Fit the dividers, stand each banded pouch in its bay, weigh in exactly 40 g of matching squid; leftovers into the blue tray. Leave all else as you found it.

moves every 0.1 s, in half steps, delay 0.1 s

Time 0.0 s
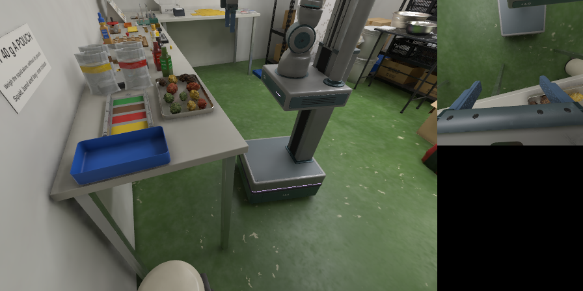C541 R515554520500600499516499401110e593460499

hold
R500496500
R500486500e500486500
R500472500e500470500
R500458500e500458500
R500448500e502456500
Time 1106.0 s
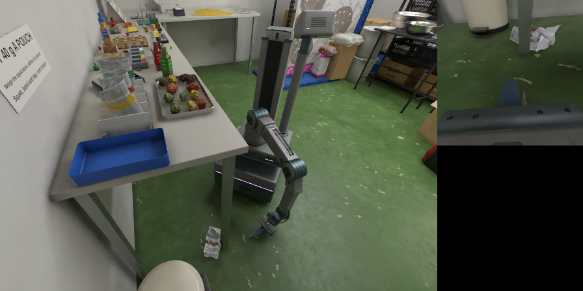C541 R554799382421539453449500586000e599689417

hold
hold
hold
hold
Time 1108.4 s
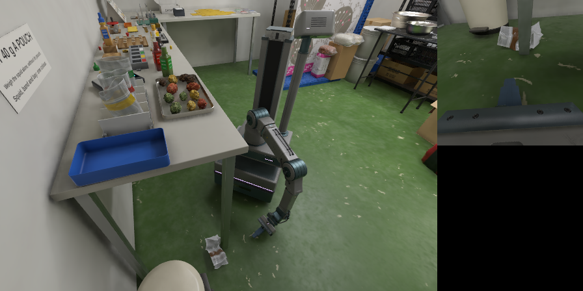C541 R554799382421539453449500586000e599689417

hold
hold
hold
hold
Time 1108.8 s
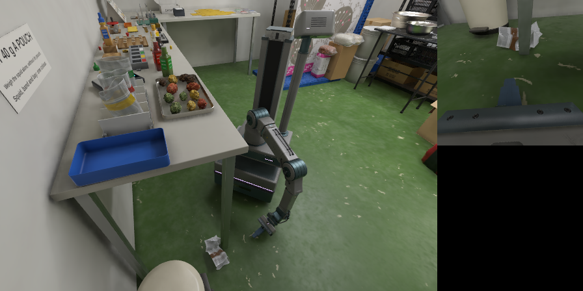C541 R554799382421539453449500586000e599689417

hold
hold
hold
hold
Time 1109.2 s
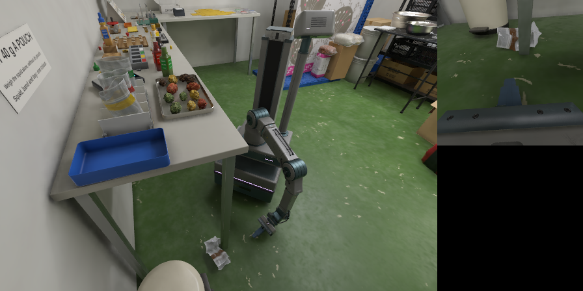C541 R554799382421539453449500586000e599689417

hold
hold
hold
hold
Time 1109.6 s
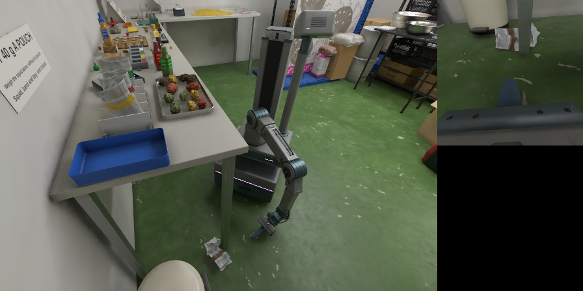C541 R554799382421539453449500586000e599689417

hold
hold
hold
hold
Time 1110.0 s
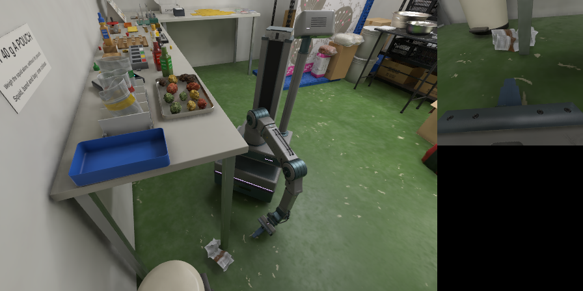C541 R554799382421539453449500586000e599689417

hold
hold
hold
hold
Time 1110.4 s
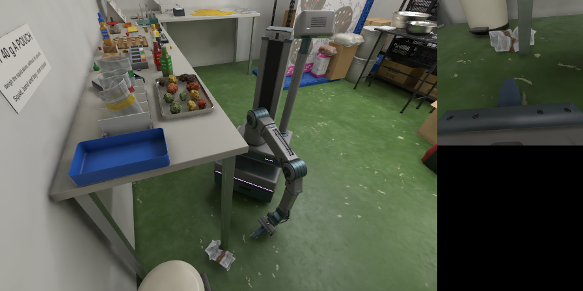C541 R554799382421539453449500586000e599689417

hold
hold
hold
hold
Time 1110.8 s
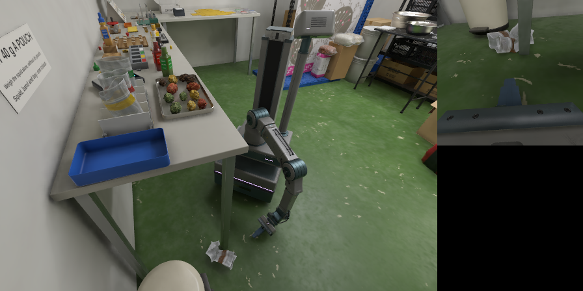C541 R554799382421539453449500586000e599689417

hold
hold
hold
hold
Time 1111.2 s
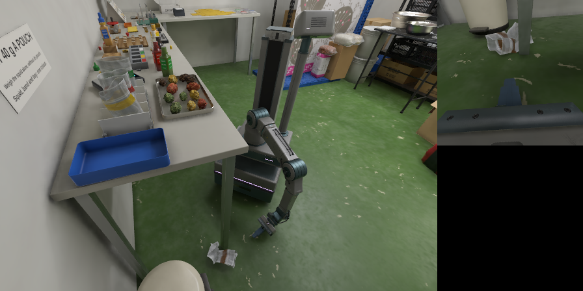C541 R554799382421539453449500586000e599689417

hold
hold
hold
hold
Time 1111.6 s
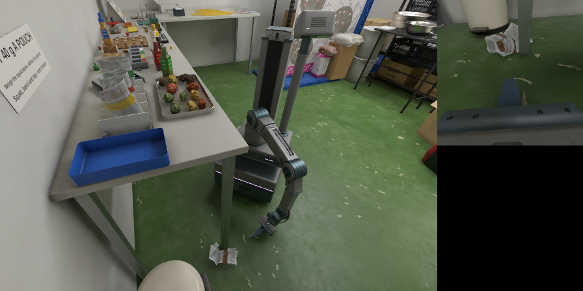C541 R554799382421539453449500586000e599689417

hold
hold
hold
hold
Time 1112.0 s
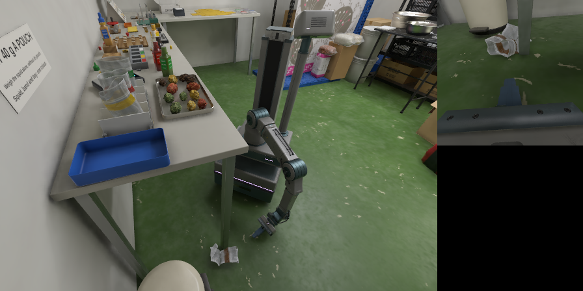C541 R554799382421539453449500586000e599689417

hold
hold
hold
hold
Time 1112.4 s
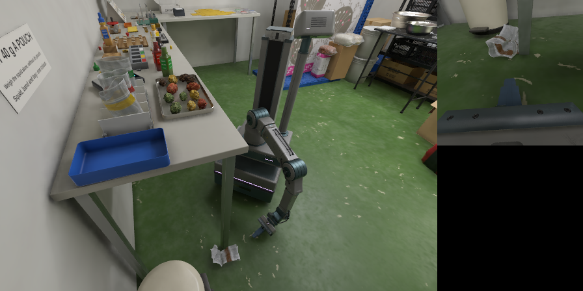C541 R554799382421539453449500586000e599689417

hold
hold
hold
hold
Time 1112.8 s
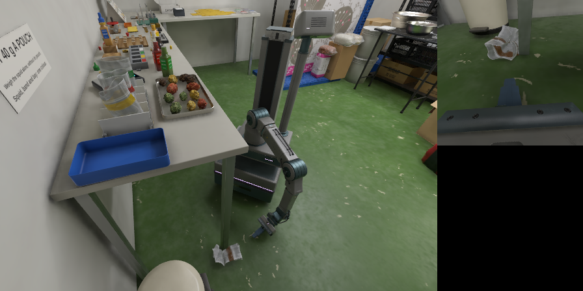C541 R554799382421539453449500586000e599689417

hold
hold
hold
hold
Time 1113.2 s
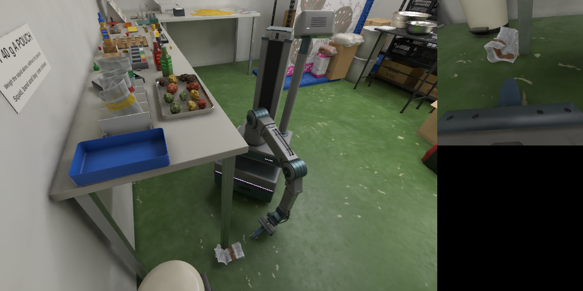C541 R554799382421539453449500586000e599689417

hold
hold
hold
hold
